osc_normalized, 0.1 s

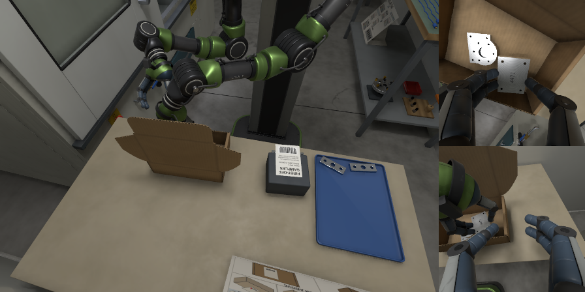R 454 -396 956, 82 0 -57, 0 -100 0, 44, tips 0 -31 145, 12 30 147, -12 30 147. L 513 -300 881, 6 2 -100, 40 -91 0, 43, tips 0 30 145, 12 -30 147, -12 -30 147. Base. Camera 916 -29 1472, -55 -18 -82, -25 97 -4

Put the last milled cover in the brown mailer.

[0.000, 0.000, 0.000, 0.000, 0.000, 0.000, 0.30, 0.000, 0.000, 0.000, 0.000, 0.000, 0.000, 0.000, 0.000, 0.000, 0.001, 0.003, -0.072, -0.004, 0.026, 0.001, 0.55, 0.000, 0.000, 0.000, 0.000, 0.000, 0.000, 0.000, 0.000, 0.000, 0.000, 0.000, 0.000]
